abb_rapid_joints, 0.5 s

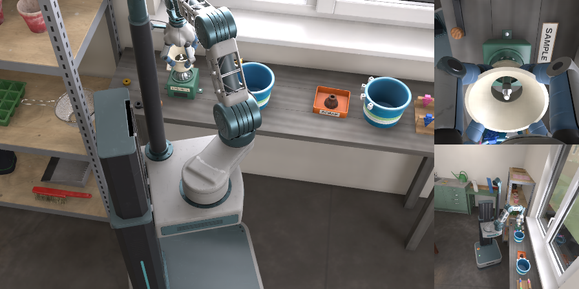R joints -44 -62 23 91 0 67 81, 67 512 156, 0 0 -100, 91 42 0, 52, tips 0 -35 155, 36 0 156, 0 36 156, -36 0 156. Torso joints 519. Base. Camera -66 -921 1494, 11 61 -79, 98 -19 -1
MoveAbsJ [-44.0,-62.0,22.9,90.5,0.3,66.7,81.1], vmax, fine, tool0;
g_MoveTo 52.3;
Set_thumb [0.0,-35.1,155.0];
Set_index [35.8,0.0,156.0];
Set_middle [0.0,36.2,156.0];
Set_ring [-36.0,0.0,155.9];
Set_torso [518.8];
Set_base [0.0,0.0,0.0];

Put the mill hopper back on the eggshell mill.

MoveAbsJ [-43.6,-62.4,23.3,91.4,0.2,65.1,81.2], vmax, fine, tool0;
g_MoveTo 37.4;
Set_thumb [0.0,-5.9,140.6];
Set_index [-10.0,0.0,127.1];
Set_middle [0.0,-10.4,127.2];
Set_ring [10.6,0.0,127.1];
Set_base [0.3,0.0,0.0];
